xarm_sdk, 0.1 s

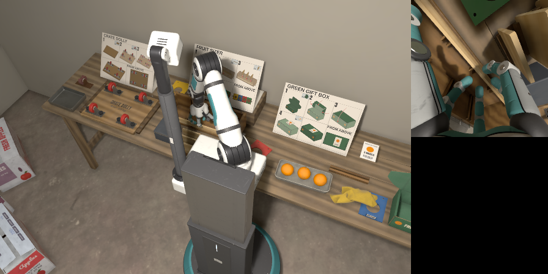R 418 360 113, 5 1 -100, -1 100 1, 106, tips 0 -119 127, 21 -7 147, 19 26 147, -19 26 147, -21 -7 147. Base. Camera -729 -339 1653, 54 32 -78, 44 -90 -7
arm.set_servo_cartesian([418.0, 360.2, 113.5, 179.3, 2.6, -179.2])
arm.set_gripper_position(571)
arm.move_thumb(0.0, -118.6, 127.0)
arm.move_index(21.3, -7.0, 146.5)
arm.move_middle(18.9, 26.0, 147.1)
arm.move_ring(-19.4, 26.3, 147.0)
arm.move_little(-21.3, -7.2, 146.6)
base.move(0.0, 0.0, 0.0)

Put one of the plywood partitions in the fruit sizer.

arm.set_servo_cartesian([382.0, 364.6, 145.5, 179.5, 3.6, -179.2])
arm.set_gripper_position(574)
arm.move_thumb(0.0, -118.6, 127.1)
arm.move_index(21.4, -7.1, 146.5)
arm.move_middle(18.9, 26.1, 147.1)
arm.move_ring(-19.3, 25.8, 146.9)
arm.move_little(-21.3, -7.3, 146.6)
